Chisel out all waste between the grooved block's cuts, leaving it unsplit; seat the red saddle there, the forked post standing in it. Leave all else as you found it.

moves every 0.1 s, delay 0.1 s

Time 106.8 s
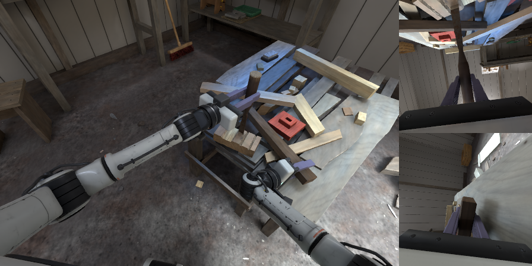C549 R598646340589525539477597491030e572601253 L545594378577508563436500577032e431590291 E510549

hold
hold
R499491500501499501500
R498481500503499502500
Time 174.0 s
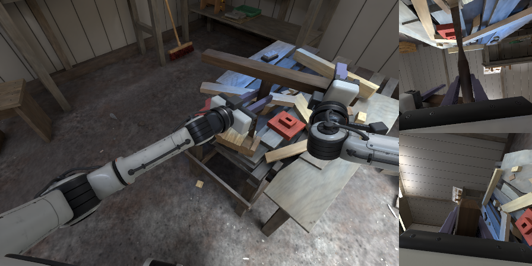C549 R596572369550500587500600501041e617548264 L553592372577509563437501578032e437592290 E510549

hold
R500500500499500500460
hold
hold
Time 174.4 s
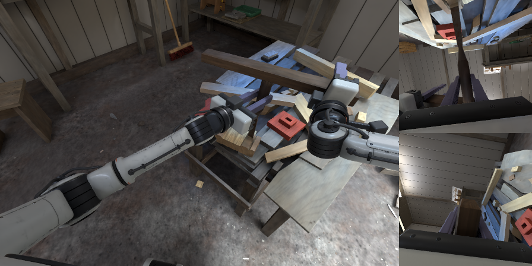C548 R596572369549500587500600500041e617548265 L553592372577509563437501578032e437592290 E510549

hold
R500501500
hold
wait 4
R500502500
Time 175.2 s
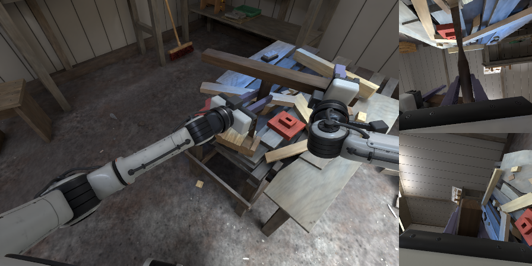C548 R596572369550501587500600500030e617548265 L553592372577509563437501578032e437592290 E510549

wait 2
R500501501500500499500
hold
R505498498500500500500
R531484485503500504500
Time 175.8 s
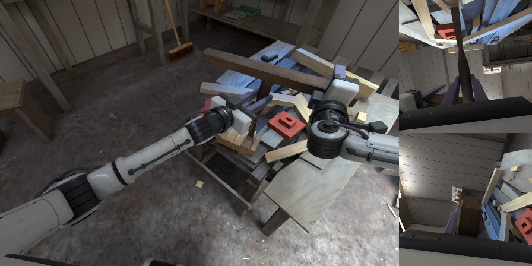C548 R596572369550500587499600500030e617548265 L553592373577509563437501578032e437592290 E510549

R559466471506499509500e541479442
R574453464508499514500e543472424
R571444465510500518500
R556407472516502530500
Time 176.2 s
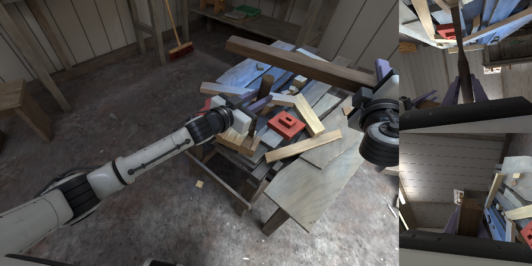C549 R617561359547500588490599505030e630541243 L552593372577509563437501578032e437592290 E510549

R538375481521502540500
R508449494509500517500
R485571508489501482500e498510518
R481653514475501459500e492529538
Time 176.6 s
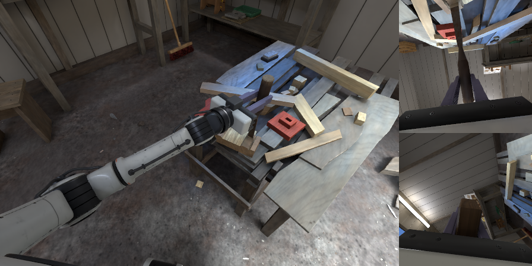C548 R633526350548498588457587525032e635533225 L553593373577509563437501578032e437592290 E510549

R489669506472500450500e485543547
R497583498487500475500e492523522
R497447498509499516500e506484484
R506359496521500541500e514462460
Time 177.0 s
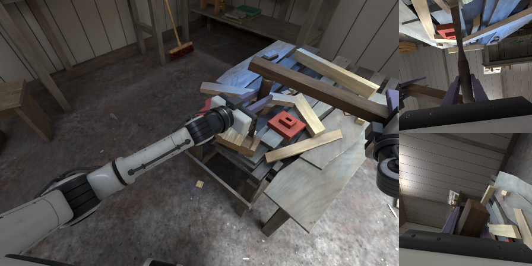C549 R628580353549499587507600497035e631545238 L552592372577509563437501578032e436592290 E510549

R518342489525499547500e508465460
R514402490517499531500e504481475
R494525502496499495500e498503505 L499505500
R482625513479500465500e494524530
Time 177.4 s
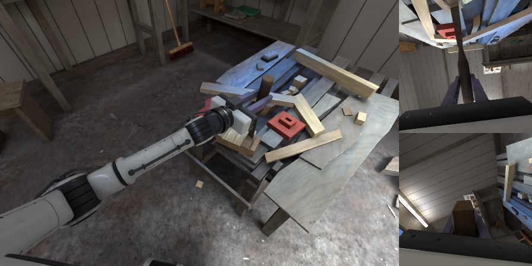C548 R633526350549498587456586526031e635533225 L553593373577508563437501578032e437592290 E510549

R485668511472500451500e488540545
R493630502479500461500e487537537
R498499499501500500500e500501500
R498417499512499524500e509474477
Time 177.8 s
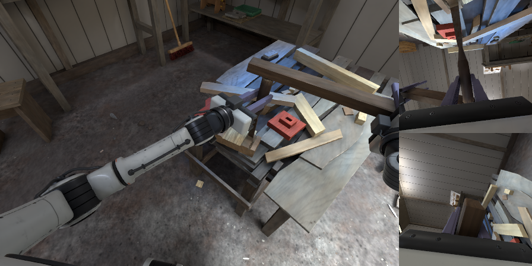C549 R628580353549499587508600496035e631545239 L552592372577509563437501578032e437592290 E510549

R496461500504499509500
R496536501493500490500
R498545501493500489500
hold
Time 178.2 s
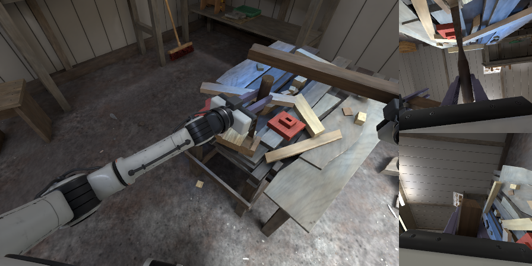C549 R627570353548501588498600500030e632542235 L553592372577509563437501578032e437592290 E510549

R500503500
hold
R499497499499500500500 L499503500
R497483494502501504500 L499498500
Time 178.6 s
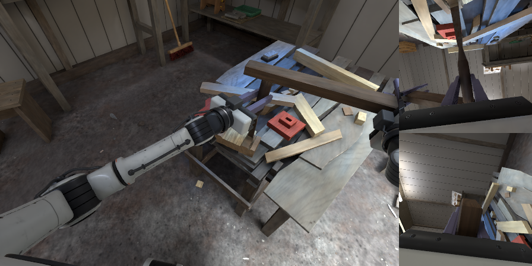C549 R627573353548500588500600500030e632543237 L552592372577509563437501578032e437592290 E510549

R496470490504501507500 L498494497
R496466490506500512500 L494492489500500500500
R496470491506501512500 L492493484501501499500
R496472491505501511500 L493500487501501499500
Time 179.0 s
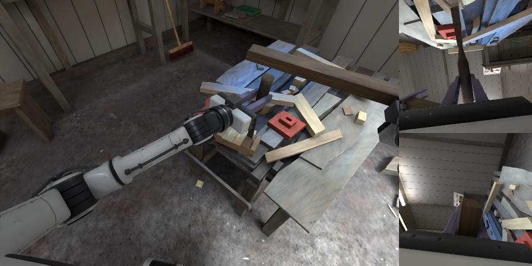C549 R625563350549500587493600504030e633541232 L551591370577510563437501577032e435592290 E510549

R500457491507501515500 L496504494
R511409490516501529500e504477477 L499506497e501503497
R516385490520500537500e503474477 L500506499e501503496
R502474497505499511500e501494493 Le502503497
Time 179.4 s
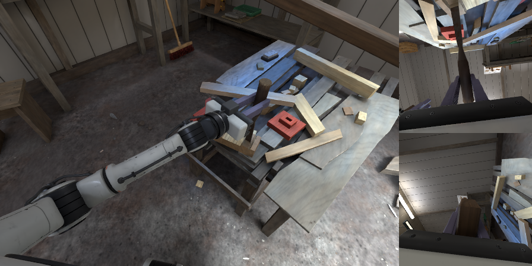C549 R626540346551499586470594518031e635535226 L549592367578509562437501578032e432594287 E510549

R487593508485500476500e497517519
R486659511474500456500e493536535
R492663503473499451500e486544545
R497567498489499480500
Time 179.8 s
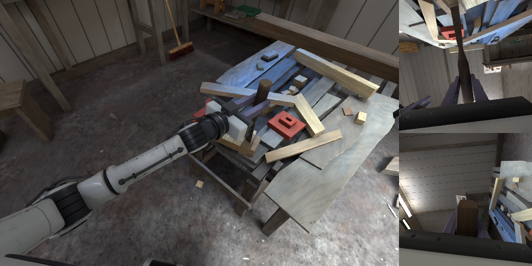C549 R625561347550500586489599506033e634540231 L549592367578508562438501578032e432595286 E510549

R497437498509499520500
R506357496521500542500e512461460
R515344491525500547500e507464463
R511401492517499531500e502480480
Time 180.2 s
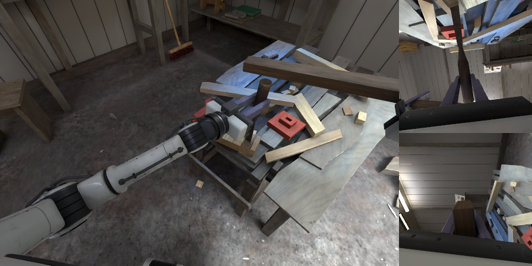C549 R625551347550500586479597512037e634537228 L549592367578508562438501578032e433595286 E510549

R494525502496499494500e499504504
R487625511480501465500e496524527
R488665509473500452500e490539542
R494633500478499460500e487538538
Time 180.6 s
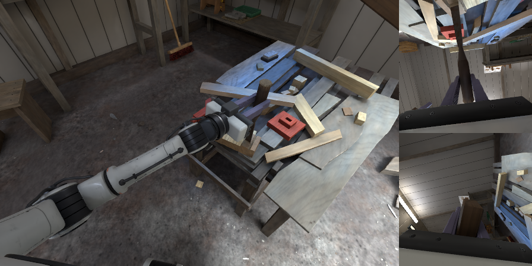C548 R626551347550501586478597512032e634537228 L549592367578508562437501578032e433595286 E510549

R498514498498499496500e499504502
R501400499515500530500e510471471
R509345495524500545500e512461459
R515350490525499546500e505467466
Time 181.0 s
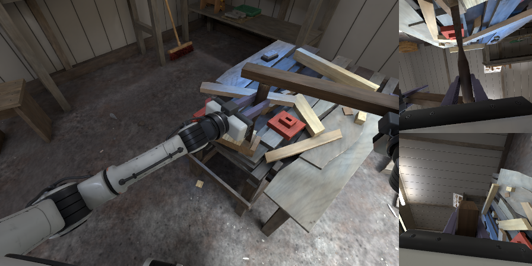C549 R625561347551499586489599507035e634540231 L549592367578508562438501578032e433595286 E510549

R506447495509499518500
R488572506488500480500
R487649510476501458500e494533533
R491667505473500450500e487542546
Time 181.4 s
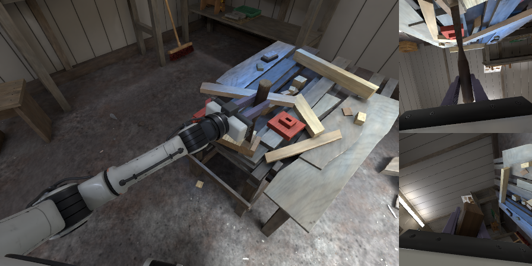C548 R627539346550501586467593518033e635535226 L549592367578508562437500578032e433595286 E510549

R496591499485499472500e491525526
R497462498506499513500e505488486
R498415499512500525500e509476475
R496486500500499503500e501494497
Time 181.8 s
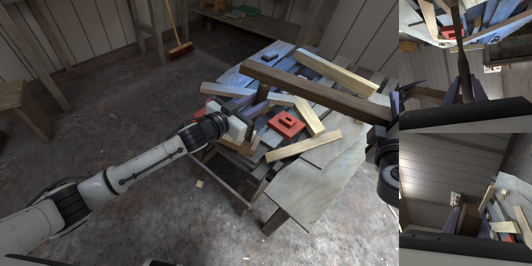C549 R624571347550499586498600503030e633543234 L549592367578508562437501578032e432595286 E510549

R497545502492499488500
R498537501494500491500
R499509500499500498500
hold
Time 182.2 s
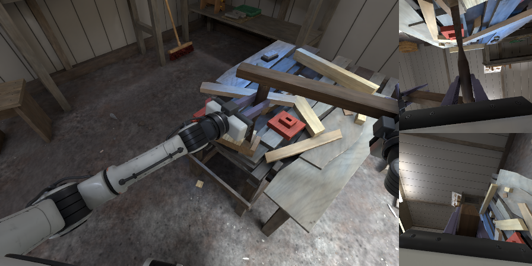C549 R623572347550500587501600500030e632543235 L549592367578508562437501578032e432595286 E510549

hold
R500451501507501514500
R501401501515501528500
R500379500520501536500e505471484 Le499500500
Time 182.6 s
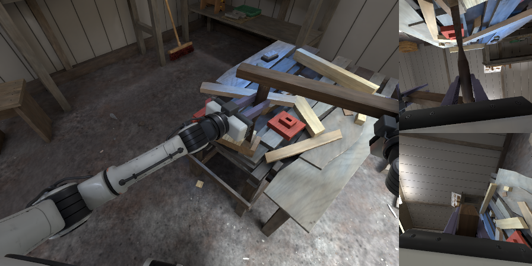C549 R623566347550500587494600504033e633541233 L549592367578508562438501578032e432595286 E510549

R499391499519500536500e501474495
R499427499513500526500e500482500
R499478500504500510500
R502559502491500485500
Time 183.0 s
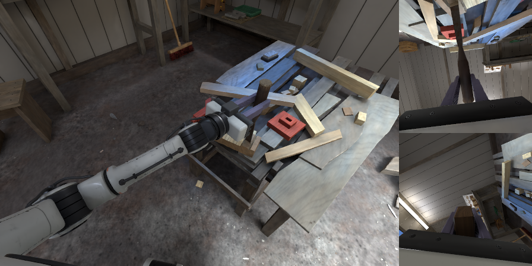C548 R623522347550501586452584527034e634531230 L549592367578508562438501578032e433595286 E510549

R502628502480500464500
R500663500473500454500e493538523
R498654499475500454500e485541540
R498561499490499482500
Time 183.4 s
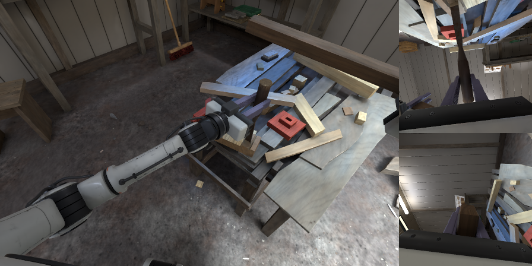C549 R624566348551501586494600503030e633541234 L549592367578508562438501578032e432595286 E510549

R499441498508500518500
R501358500520501539500e514459465
R500339500524500546500e508458477 Le499500500
R497363499523499540500e502468492
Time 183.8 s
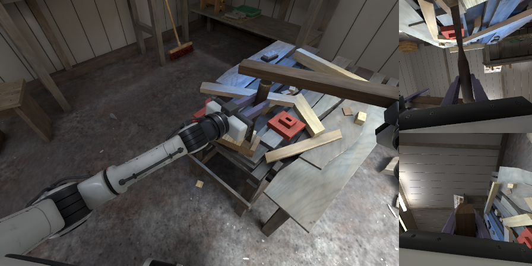C549 R624556347552501586482598510037e634539231 L549592367578508562438501578032e432595286 E510549

R497430498513499523500
R501515501499500498500
R503597502485501473500
R501649502475500457500e496534513
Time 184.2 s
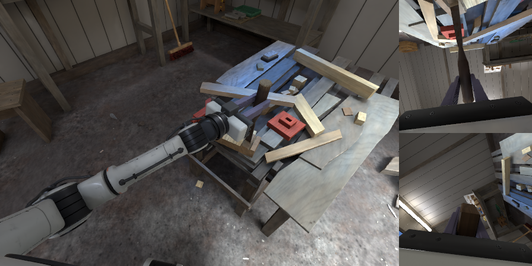C548 R623524347551501586453584527030e634532229 L549592367578508562438501578032e433595287 E510549

R500661500473500453500e490538531
R498626499480499463500e485537536
R498511499498499499500e498503503
R500402499513500527500e512468471
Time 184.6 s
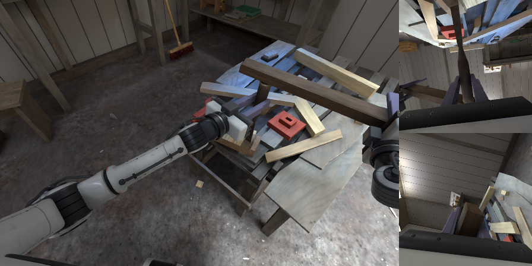C549 R623584348551498586510599496038e630547240 L549592367578508562438501578032e432595286 E510549

R500342501523500541500e513458466
R499338501525500546500e504462484
R497387498519499534500
R497460498
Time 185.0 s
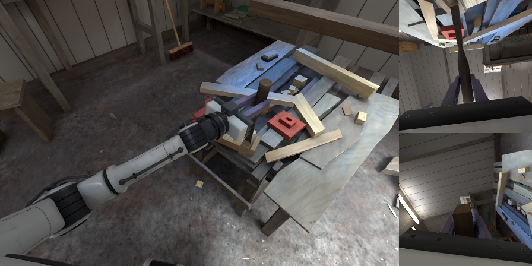C549 R624539348551500586469593519038e634533230 L549592367578508562438501578032e432595286 E510549

R503551501493500488500
R502624503479500465500e499527503
R501659501474501454500e495536519
R499659499474500453500e485545539
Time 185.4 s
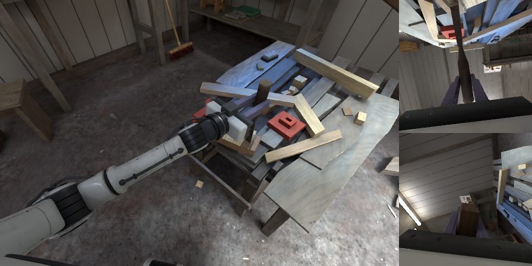C548 R624545348551501586473595515030e634536230 L549592367578507562438501578032e433595286 E510549

R497585498486499476500e490525524
R499463499505499512500e506485486
R501370501519500536500e514459466
R500340500524500546500
